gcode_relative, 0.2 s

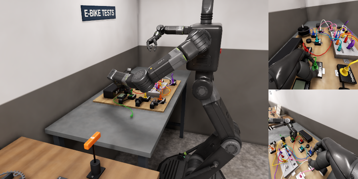R 429 -400 1114, -29 50 -82, 86 50 0, 12, tips 15 28 124, 15 66 125, 6 43 74, -10 40 66, -21 39 59. L 464 26 878, -44 -23 -87, -46 89 -1, 14, tips 15 -27 124, 15 -67 126, 6 -43 74, -10 -40 66, -21 -39 59. Base. Camera -79 1299 1421, 35 -87 -35, -93 -37 -2

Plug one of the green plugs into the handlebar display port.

T2 G91 G1 X-1.3 Y0.7 Z5.3 A2.2 B-3.0 C8.8 S13.9
